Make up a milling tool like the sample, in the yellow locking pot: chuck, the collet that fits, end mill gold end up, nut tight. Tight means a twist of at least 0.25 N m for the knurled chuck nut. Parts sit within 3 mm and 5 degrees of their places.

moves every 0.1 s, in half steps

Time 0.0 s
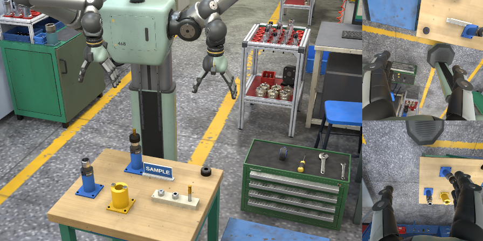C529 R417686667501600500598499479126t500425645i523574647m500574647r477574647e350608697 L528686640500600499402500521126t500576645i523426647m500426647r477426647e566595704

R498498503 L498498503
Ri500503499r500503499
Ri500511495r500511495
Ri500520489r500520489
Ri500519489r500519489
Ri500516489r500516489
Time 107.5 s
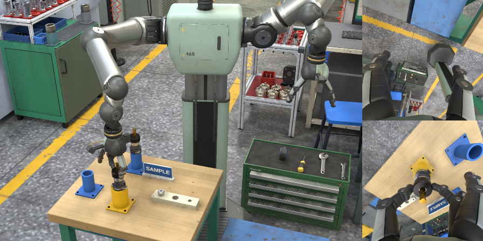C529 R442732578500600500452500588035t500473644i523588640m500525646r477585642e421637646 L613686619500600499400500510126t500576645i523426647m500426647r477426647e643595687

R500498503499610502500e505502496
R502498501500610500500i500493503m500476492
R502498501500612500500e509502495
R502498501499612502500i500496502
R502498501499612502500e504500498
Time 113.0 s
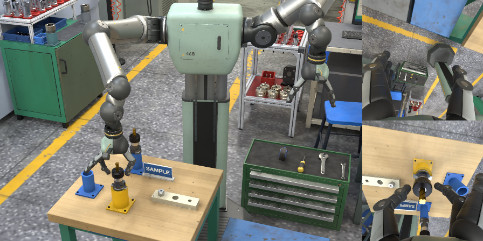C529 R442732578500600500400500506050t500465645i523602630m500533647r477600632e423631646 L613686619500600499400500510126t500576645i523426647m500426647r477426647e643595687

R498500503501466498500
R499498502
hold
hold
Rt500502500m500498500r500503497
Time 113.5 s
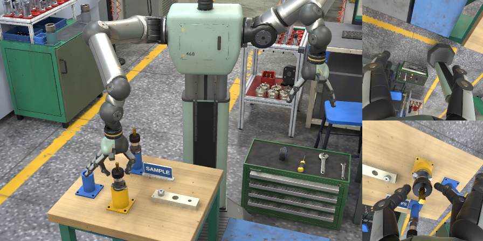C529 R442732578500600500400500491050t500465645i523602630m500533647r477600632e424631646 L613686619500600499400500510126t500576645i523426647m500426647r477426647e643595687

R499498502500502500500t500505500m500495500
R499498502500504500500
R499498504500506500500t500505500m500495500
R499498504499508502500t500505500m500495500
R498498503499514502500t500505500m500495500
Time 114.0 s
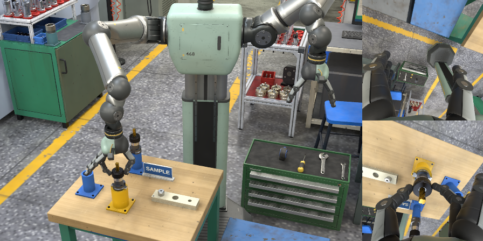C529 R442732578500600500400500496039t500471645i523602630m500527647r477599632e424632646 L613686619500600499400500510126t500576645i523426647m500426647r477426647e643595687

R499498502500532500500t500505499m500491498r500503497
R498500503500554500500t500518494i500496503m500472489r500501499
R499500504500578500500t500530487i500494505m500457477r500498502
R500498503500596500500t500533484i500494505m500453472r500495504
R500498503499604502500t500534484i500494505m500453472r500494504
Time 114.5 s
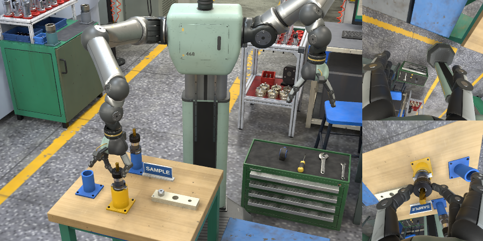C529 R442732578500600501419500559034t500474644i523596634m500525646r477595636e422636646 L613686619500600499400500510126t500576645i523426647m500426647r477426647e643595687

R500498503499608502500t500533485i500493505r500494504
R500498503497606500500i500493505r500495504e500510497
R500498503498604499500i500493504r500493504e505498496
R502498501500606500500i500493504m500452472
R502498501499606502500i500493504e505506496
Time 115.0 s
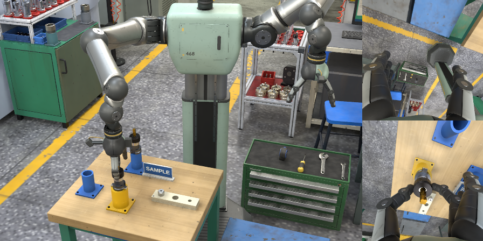C529 R442732578500600501506499600033t500474644i523586641m500525646r477585642e421638646 L613686619500600499400500510126t500576645i523426647m500426647r477426647e643595687

R502498501499608502500i500493504r500496502e504500498
R502498501499606502500r500495502e507496498
R503498500497604500500
R501498498497602500500i500498501r500496502e505502496
R500498500500586500500
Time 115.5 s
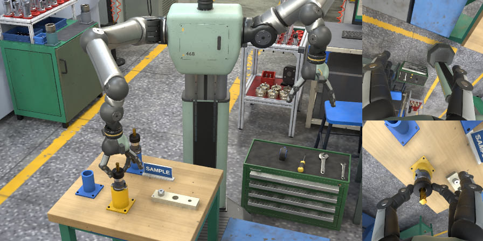C529 R442732578500600500586500552033t500474644i523580645m500525646r477579645e421638646 L613686619500600499400500510126t500576645i523426647m500426647r477426647e643595687

R500498500500566500500
R498498499499558502500e508498496
R498498499499556502500
R500498500499554502500
R498498499497556500500e504496498
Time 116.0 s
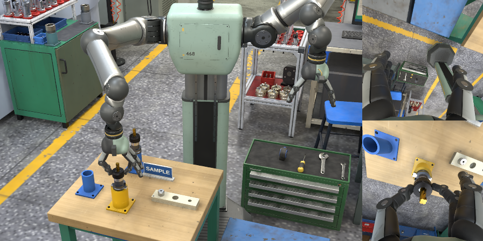C529 R442732578500600501600500500033t500474644i523579645m500525646r477578645e421639646 L613686619500600499400500510126t500576645i523426647m500426647r477426647e643595687

R498498499499556502500
R498498499499554502500
R498498499499542502500
R500500503500482500500
hold
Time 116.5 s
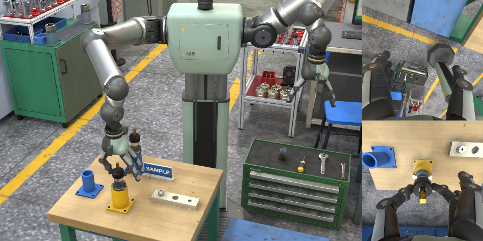C529 R443732578500600500598500482033t500474644i523579645m500525646r477578645e421639646 L613686619500600499400500510126t500576645i523426647m500426647r477426647e643595687

hold
R499498502
hold
R499498502500502500500
R500498503500508500500
R500498503500512500500
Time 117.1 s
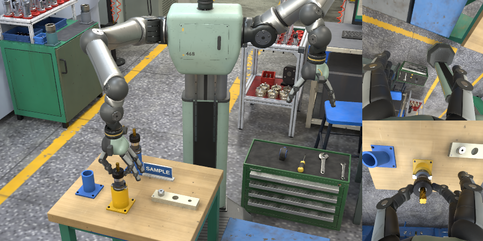C529 R443732578501600500598500479033t500474644i523579645m500525646r477578645e421639646 L613686619500600499400500510126t500576645i523426647m500426647r477426647e643595687

R499498502500512500500
R499498502500512500500
R500498503499512502500e508494496
R500498503499512502500
R499498502502510501500e511494496
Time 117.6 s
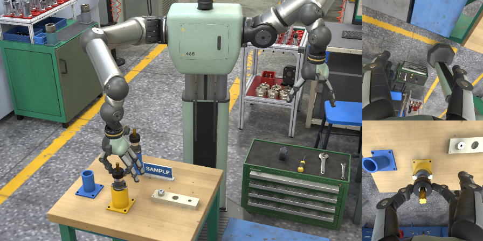C529 R442732578500600500595500469033t500474644i523579645m500525646r477578645e420638646 L613686619500600499400500510126t500576645i523426647m500426647r477426647e643595687

R499498502500510500500
hold
R500498503500498500500
hold
hold
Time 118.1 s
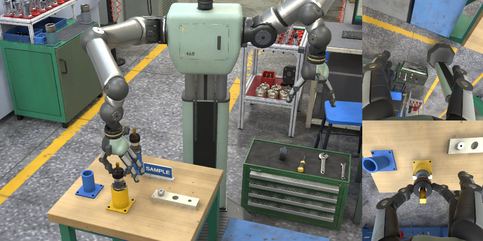C529 R442732578501600500595500470033t500474644i523579645m500525646r477578645e421638646 L613686619500600499400500510126t500576645i523426647m500426647r477426647e643595687

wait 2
Rt500517495m500473490
R499498502500502500500t500501500m500499500
Rt500499500m500500501
Rm500501500
R500498503t500500499
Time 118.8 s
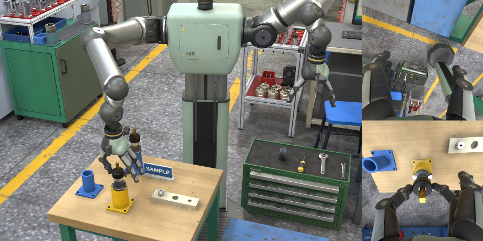C529 R442732578501600501595500469039t500471644i523579645m500527647r477578645e421638646 L613686619500600499400500510126t500576645i523426647m500426647r477426647e643595687

R499492504t500500499m500500499
R499472504t500496500i500502499m500504500r500502499
R499446504t500491500i500512493m500510499r500513493e509468502
R498424506t500488501i500514492m500512500r500518489e512448507
R491408508t500487501i500513491m500512500r500518488e512436514
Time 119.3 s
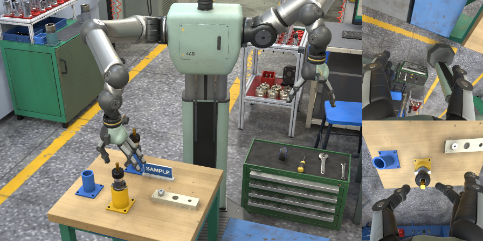C529 R442719579501600500595500469058t500462645i523591638m500537646r477592638e421630647 L613686619500600499400500510126t500576645i523426647m500426647r477426647e643595687

R469402524t500487500i500511492m500511500r500512491e492432530
R446406541t500490500i500509492m500509500r500508494e475432546
R425424556i500507494e462442556
R422448559500502500500r500502498e456464554
R435472548
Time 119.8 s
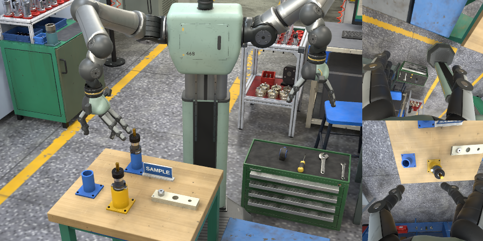C529 R426699590500600500595499468079t500451645i523602630m500547646r477601630e412614661 L613686619500600499400500510126t500576645i523426647m500426647r477426647e643595687

R456492531r500501499
R478502516r500504497
R495504506
Rr500502498
R500498503
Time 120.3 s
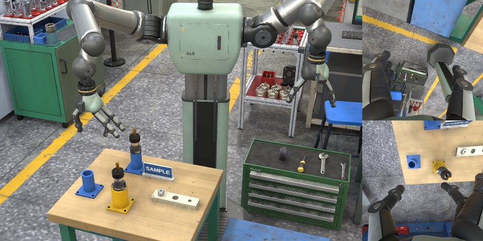C529 R422700593500600500595500468079t500451645i523602629m500547646r477603629e408614665 L613686619500600499400500510126t500576645i523426647m500426647r477426647e643595687

hold
hold
hold
hold
hold
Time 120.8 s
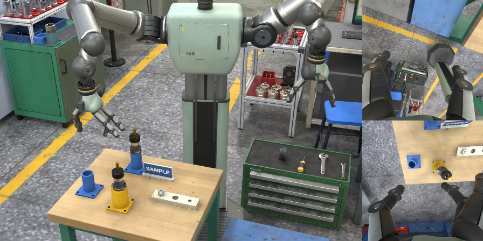C529 R421699593500600500595500468079t500451645i523602629m500547646r477603629e408614665 L613686619500600499400500510126t500576645i523426647m500426647r477426647e643595687

hold
hold
hold
hold
hold
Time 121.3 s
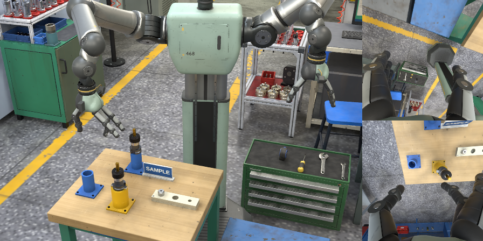C529 R422699593500600500595500468079t500451645i523602629m500547646r477603629e408614665 L613686619500600499400500510126t500576645i523426647m500426647r477426647e643595687

done
